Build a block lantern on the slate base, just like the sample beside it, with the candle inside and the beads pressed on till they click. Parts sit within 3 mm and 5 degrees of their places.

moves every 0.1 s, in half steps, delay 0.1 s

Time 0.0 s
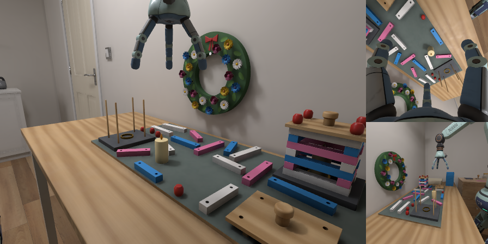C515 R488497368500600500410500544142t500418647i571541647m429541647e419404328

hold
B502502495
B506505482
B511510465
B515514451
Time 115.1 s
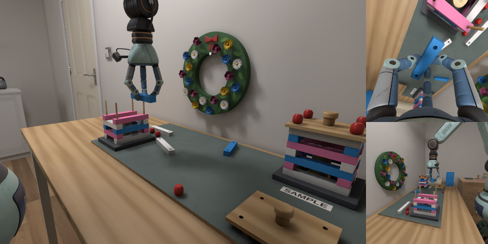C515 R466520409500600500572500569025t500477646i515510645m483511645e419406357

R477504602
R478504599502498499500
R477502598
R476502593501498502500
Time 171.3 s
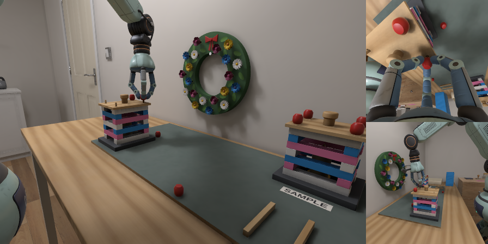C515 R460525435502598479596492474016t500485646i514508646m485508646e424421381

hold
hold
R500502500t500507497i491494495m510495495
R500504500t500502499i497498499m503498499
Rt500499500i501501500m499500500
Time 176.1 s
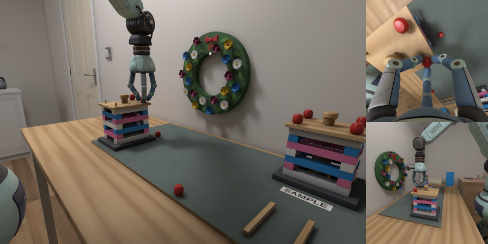C515 R461527434499600500596501473019t500482647i516509647m485509647e423415373

Rt500503499i496498498m503498498
Rm504498498
Rt500504499
R500494500m503498498
R500488500t500503499
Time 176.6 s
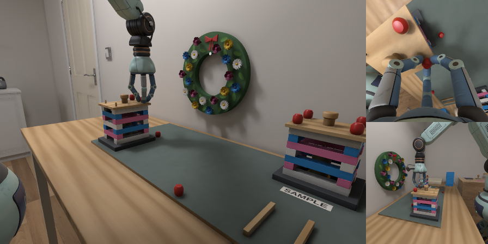C515 R461527434499600500596501473017t500483647i515508647m486508647e423415373

hold
hold
hold
hold
hold
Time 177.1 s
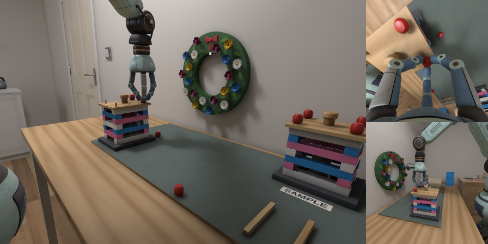C515 R461526434499600500596501473018t500483647i515508647m486508647e423415373

R502470495t500502499i498499499m502499499
R506450485t500499500i499500500m500500501
R519474453t500496500i503502500m496503500
R531514421t500492500i507504500m492505500
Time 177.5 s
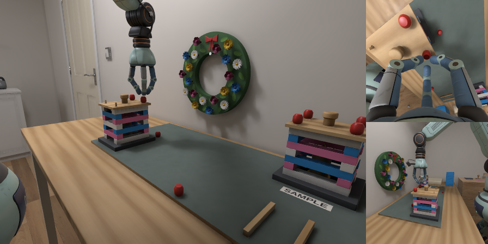C515 R462520430500600501596501474018t500482647i514508646m486508647e422412368

R539534405t500494500m493504500
R537540406
R536544404
R536544404
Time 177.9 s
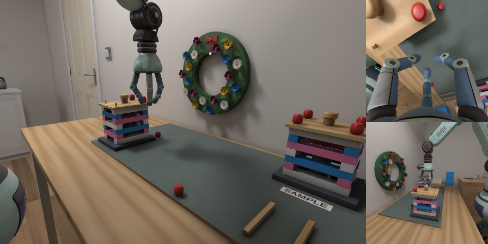C515 R470528409499600501596501473031t500476647i520512646m479512647e424410361

R537542406
R539542405
R539542405
R538542403
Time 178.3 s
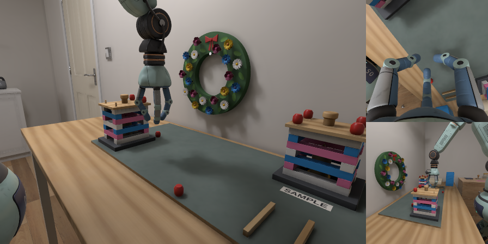C515 R478537388499600501596501473032t500476647i520512646m479512647e429411357

R536542404
R536542404
R537542406
R537542406496500497500
